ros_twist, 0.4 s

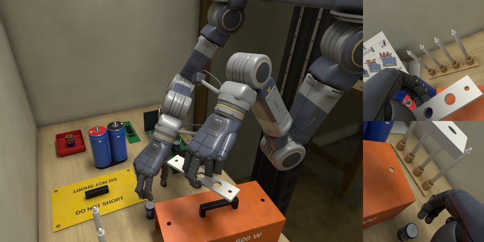R 476 23 98, 0 0 -100, 92 39 0, 46, tips 15 16 125, 24 77 125, 7 77 125, -10 40 66, -22 39 59. L 432 161 242, 0 0 -100, -95 -31 0, 30, tips 15 -23 124, 24 -68 126, 7 -68 125, -10 -43 56, -22 -42 51. Base. Camera 685 471 611, -46 -72 -51, -85 53 3

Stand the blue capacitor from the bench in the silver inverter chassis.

right_twist: {linear: {x: 0.041, y: 0.006, z: -0.061}, angular: {x: 0.00, y: 0.00, z: -0.01}}
right_gripper: {position: 0.046}
right_thumb: {thumb_x: 0.000, thumb_y: 0.000, thumb_z: 0.000}
right_index: {index_x: 0.000, index_y: 0.000, index_z: 0.000}
right_middle: {middle_x: 0.000, middle_y: 0.000, middle_z: 0.000}
right_ring: {ring_x: 0.000, ring_y: 0.000, ring_z: 0.000}
right_little: {little_x: 0.000, little_y: 0.000, little_z: 0.000}
left_twist: {linear: {x: -0.001, y: 0.001, z: 0.000}, angular: {x: 0.00, y: 0.00, z: 0.00}}
left_gripper: {position: 0.015}
left_thumb: {thumb_x: 0.000, thumb_y: 0.000, thumb_z: 0.000}
left_index: {index_x: 0.000, index_y: 0.000, index_z: 0.000}
left_middle: {middle_x: 0.000, middle_y: 0.000, middle_z: 0.000}
left_ring: {ring_x: 0.000, ring_y: 0.000, ring_z: 0.000}
left_little: {little_x: 0.000, little_y: 0.000, little_z: 0.000}
cmd_vel: {linear: {x: 0.000, y: 0.000}, angular: {z: 0.000}}
